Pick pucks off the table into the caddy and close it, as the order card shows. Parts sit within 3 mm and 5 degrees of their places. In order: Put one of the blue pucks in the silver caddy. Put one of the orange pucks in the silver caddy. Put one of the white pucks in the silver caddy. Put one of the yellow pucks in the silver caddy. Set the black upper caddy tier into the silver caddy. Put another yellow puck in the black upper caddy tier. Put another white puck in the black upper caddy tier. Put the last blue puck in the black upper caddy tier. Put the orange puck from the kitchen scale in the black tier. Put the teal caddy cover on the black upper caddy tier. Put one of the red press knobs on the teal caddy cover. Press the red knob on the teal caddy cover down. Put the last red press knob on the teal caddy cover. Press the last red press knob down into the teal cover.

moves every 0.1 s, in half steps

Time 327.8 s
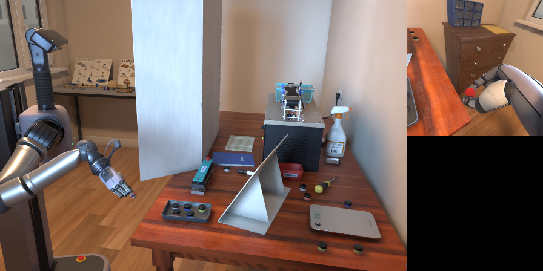C519 R445635493557579524539500408006t513526604i513552605m506538553r492536547e346633480

hold
hold
hold
hold
hold
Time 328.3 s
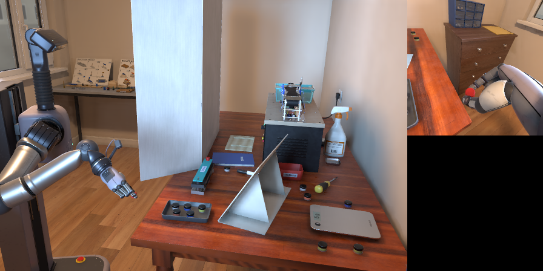C519 R445635493557579524540500408006t513526604i513552605m506538553r492536547e347633479

hold
hold
R515498524500496500500
R531498549500490500500
R553498579500484500500
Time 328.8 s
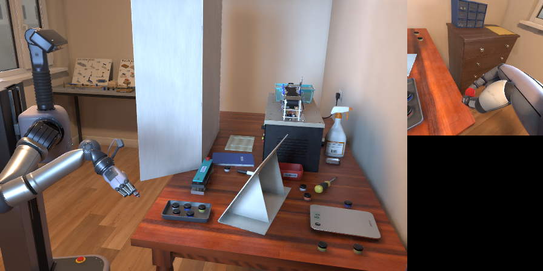C519 R448635497556579526542500409006t513526604i513552605m506538553r492536547e349632478

R566498599500480502500
R575500611500478502500t502508498i501491497
R578502618500476500500t502510498i502489497
R579504621500476500500t502512497i502488496
R579508621500476500500t501514496i502487495m500500499
